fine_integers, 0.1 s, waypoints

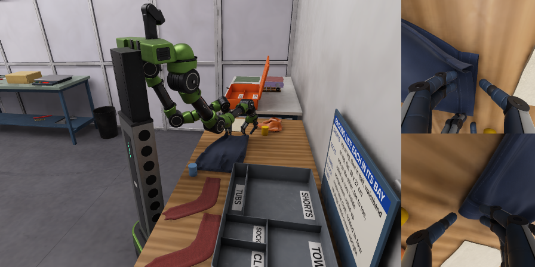R 664 -33 47, -13 16 -98, -98 15 15, 40, tips 0 -29 145, 12 28 146, -12 28 146. L 573 61 46, -1 -22 -98, 75 64 -15, 40, tips 0 29 146, 12 -28 147, -12 -28 147. Base. Camera -476 -1319 849, 46 78 -42, 85 -52 -5
66417,-3320,4703,-20228,23753,3215,3995,0,-2910,14539,1151,2792,14625,-1152,2798,14627,57288,6103,4580,12558,27779,-3117,3954,0,2879,14557,1152,-2778,14679,-1151,-2792,14674,0,0,0

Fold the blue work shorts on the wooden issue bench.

66095,-3602,1970,-20294,23862,3433,4054,0,-2868,14551,1152,2825,14632,-1151,2831,14634,57270,5877,1893,12562,27829,-3454,3951,0,2906,14562,1151,-2754,14713,-1151,-2831,14722,-4,15,3
